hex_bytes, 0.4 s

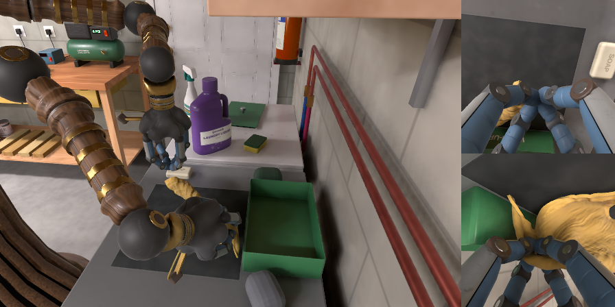R -8 526 522, 47 59 66, -31 -59 75, 9, tips 0 -16 181, 9 -5 179, -2 13 179, -13 0 181. L -170 461 686, 0 100 0, -70 0 72, 3, tips 0 13 174, 7 1 171, 0 -10 173, -8 2 172. Base. Camera 610, 0 52 85, 100 0 0

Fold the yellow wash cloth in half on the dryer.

7BA80C7CD7AE7E67F5FF48008008008008008008008008008008008007FB7FA827800800800FFF8009058C29747FD9227FF68192C68180392C800800800
